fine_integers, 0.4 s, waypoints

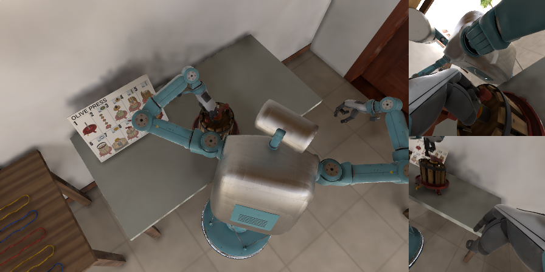R 460 -322 946, -26 23 -94, 64 77 1, 14, tips 15 26 124, 15 67 125, 6 44 74. L 292 286 976, -7 -13 -99, 47 87 -15, 0, tips 21 -44 81, 16 -64 128, 6 -43 74. Base. Camera -347 160 2107, 42 10 -90, 25 -97 1
45969,-32225,94641,-9541,-26418,-1801,1395,1531,2643,12413,1516,6700,12516,630,4377,7433,29209,28648,97579,-7576,-30020,2186,0,2078,-4362,8068,1626,-6397,12829,574,-4309,7427,0,0,0

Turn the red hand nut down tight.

46101,-32079,94626,-9545,-26410,-1771,1415,1555,2700,12434,1492,6730,12516,631,4377,7472,30384,29532,97474,-7483,-30092,2115,0,2137,-4305,7999,2087,-2963,11578,572,-4309,7418,3,12,2
